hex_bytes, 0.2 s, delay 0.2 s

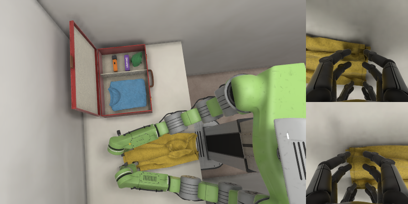R -180 1222 -41, 0 100 -7, 97 1 24, 28, tips 19 -22 146, 18 22 147, -18 22 146, -18 -22 147. L -141 1222 -155, -1 100 7, -96 1 -27, 28, tips 19 22 147, 18 -22 147, -18 -22 147, -18 21 147. Base. Camera 1257, -1 98 19, 100 1 0

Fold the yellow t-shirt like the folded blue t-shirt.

80180D849800800800C658008008008008008008008008008008008008027EE84A800800800C79800800800800800800800800800800800800800800800
